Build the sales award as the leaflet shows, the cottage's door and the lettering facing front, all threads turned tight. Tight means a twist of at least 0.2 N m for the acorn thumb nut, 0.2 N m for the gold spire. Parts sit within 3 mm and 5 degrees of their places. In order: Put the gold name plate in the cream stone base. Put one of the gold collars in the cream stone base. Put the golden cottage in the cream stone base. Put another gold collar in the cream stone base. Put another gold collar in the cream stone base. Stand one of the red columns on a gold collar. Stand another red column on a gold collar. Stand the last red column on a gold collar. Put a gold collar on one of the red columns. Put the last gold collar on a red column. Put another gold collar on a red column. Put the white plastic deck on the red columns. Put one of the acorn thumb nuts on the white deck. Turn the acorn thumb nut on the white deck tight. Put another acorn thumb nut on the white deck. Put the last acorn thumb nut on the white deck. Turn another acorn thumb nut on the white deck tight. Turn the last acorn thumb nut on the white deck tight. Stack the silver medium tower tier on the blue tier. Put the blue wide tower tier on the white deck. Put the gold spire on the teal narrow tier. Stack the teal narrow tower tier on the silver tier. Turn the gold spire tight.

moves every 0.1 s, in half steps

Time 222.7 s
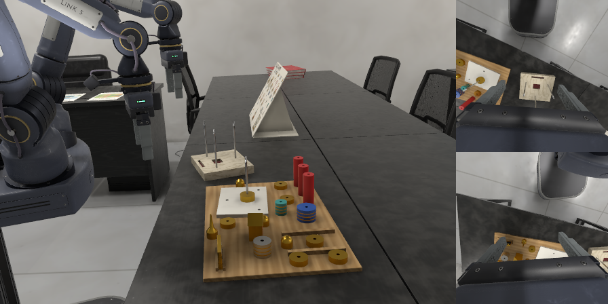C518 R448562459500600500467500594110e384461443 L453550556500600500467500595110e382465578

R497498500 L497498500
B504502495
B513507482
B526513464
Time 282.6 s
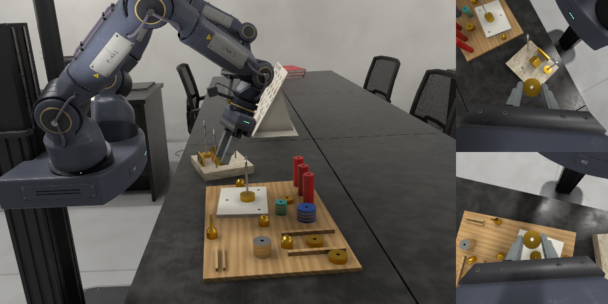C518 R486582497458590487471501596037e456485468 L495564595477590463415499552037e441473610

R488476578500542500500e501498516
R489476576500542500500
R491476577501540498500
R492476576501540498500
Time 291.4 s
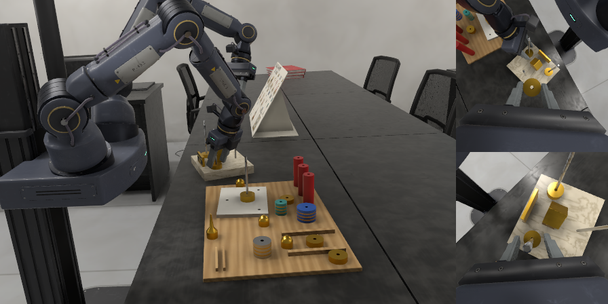C518 R480606559468590530567499574050e467497497 L495565591477590462415500553037e440473609

R541450451496494492500 L496532478
R562462431493490490500 L499528492
R568476423491488489500e499494467 L500510497
R573482417491486486500
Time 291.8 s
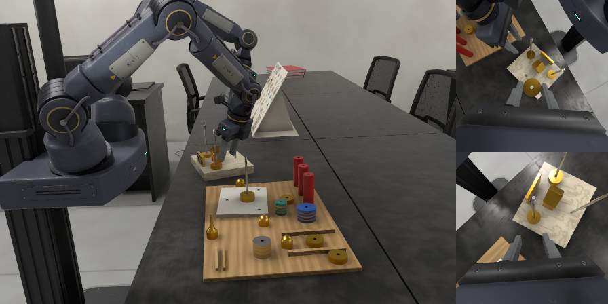C518 R491598548472593524562499579044e465493491 L495569588477590462415500553037e443474609

R574482415491488486500
R574482418491488486500
R576480416492488487500
R574480418492486487500
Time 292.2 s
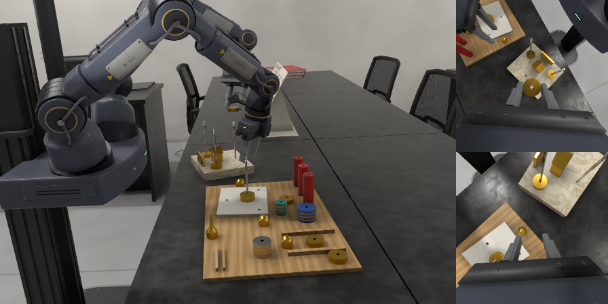C518 R506594531479597516554498584044e465493485 L495569588477590462415500553037e443474609

R573482417491486486500
R572482421491488486500
R574482418491488486500
R572482421492488487500
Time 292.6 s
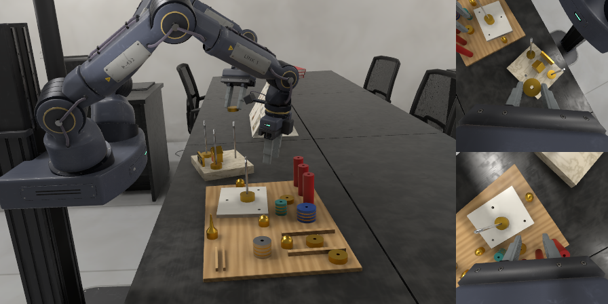C518 R520591516487599510547498588044e466495481 L495569588477590462415500553037e443474609

R574482418491488486500
R572482421491488486500
R568484423492488487500
R553488440494490488500
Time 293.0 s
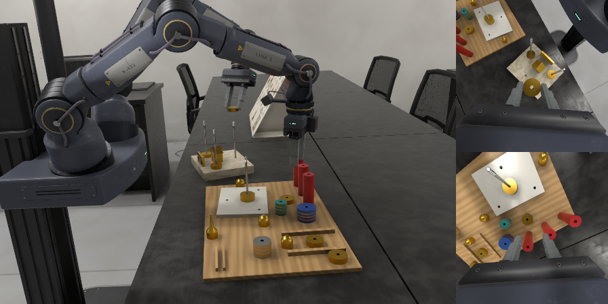C518 R537587498496600502538499592044e469499478 L495569588477590462415500553037e443474609

R534496460496494492500
R517500480
hold
hold
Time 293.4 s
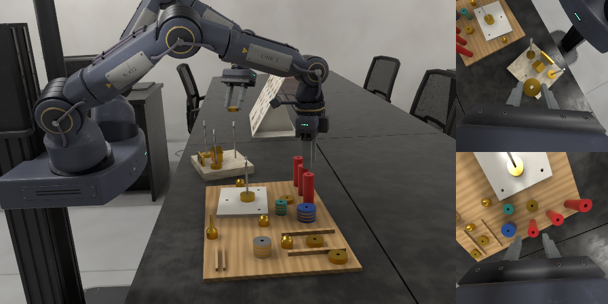C518 R542587493500600500536500593044e470502477 L495569588477590462415500553037e443474609

hold
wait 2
R498498503
hold
hold
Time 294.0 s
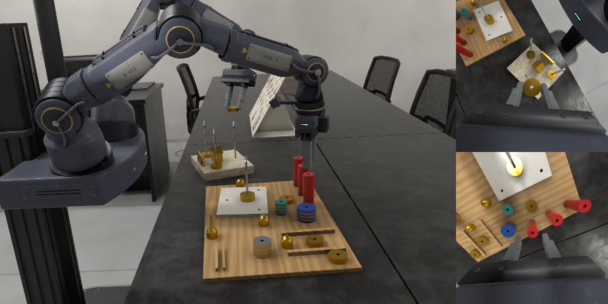C518 R542587493500600500536500593044e470502477 L495569588477590462415500553037e443474609

hold
R498498499
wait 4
L497506480
L497514463
L497524456
